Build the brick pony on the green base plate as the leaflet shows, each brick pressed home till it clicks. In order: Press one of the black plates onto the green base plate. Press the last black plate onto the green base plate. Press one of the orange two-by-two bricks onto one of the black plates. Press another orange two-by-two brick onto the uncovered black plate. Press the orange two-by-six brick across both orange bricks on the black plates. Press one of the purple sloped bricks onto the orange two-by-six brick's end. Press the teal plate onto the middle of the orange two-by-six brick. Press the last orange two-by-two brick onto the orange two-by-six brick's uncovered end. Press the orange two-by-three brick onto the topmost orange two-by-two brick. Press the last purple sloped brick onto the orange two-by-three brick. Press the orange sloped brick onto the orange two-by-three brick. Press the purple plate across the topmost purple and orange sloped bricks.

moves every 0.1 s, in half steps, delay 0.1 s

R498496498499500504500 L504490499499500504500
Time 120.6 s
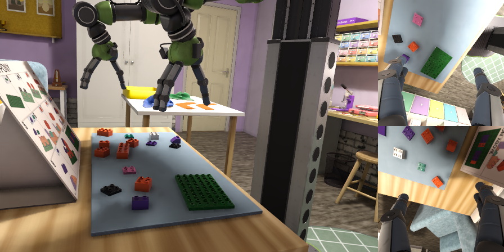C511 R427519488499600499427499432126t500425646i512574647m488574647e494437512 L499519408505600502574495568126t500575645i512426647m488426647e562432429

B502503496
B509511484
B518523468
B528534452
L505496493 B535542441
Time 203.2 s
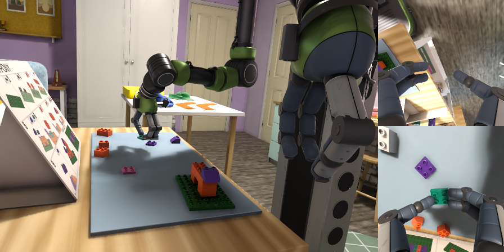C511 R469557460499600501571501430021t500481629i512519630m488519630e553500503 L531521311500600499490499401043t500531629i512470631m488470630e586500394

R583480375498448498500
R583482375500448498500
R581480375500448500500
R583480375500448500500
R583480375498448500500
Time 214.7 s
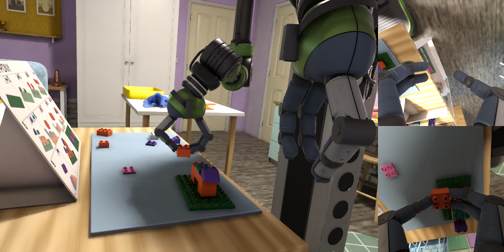C511 R502549403500600500599500517026t500478628i512521630m488521630e548499491 L531521311500600499490499401043t500531629i512470631m488470630e586500394

R553496475
R530500487500494500500
hold
hold
hold
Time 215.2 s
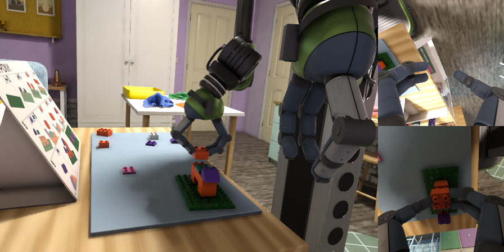C511 R510548398500600500597500522026t500478628i512521630m488521630e549499488 L531521311500600499490499401043t500531629i512470631m488470630e586500394

hold
R504508501500500498500
R504514501499502496500
R504520501
R502518500
R502516500
hold
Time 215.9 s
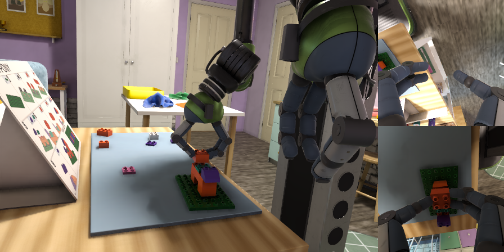C511 R511550398501600500598499522026t500478628i512521630m488521630e549499488 L531521311500600499490499401043t500531629i512470631m488470630e586500394

R504510501
R504508501
R505512503
R503516504
R503520504
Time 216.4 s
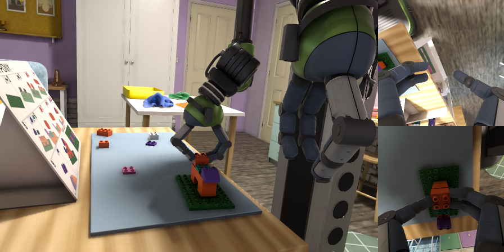C511 R511552398502600500598498522026t500478628i512521630m488521630e549499488 L531521311500600499490499401043t500531629i512470631m488470630e586500394

R503524504
Rt500511495
hold
hold
hold
R503510504t500506498i500494498m500494498
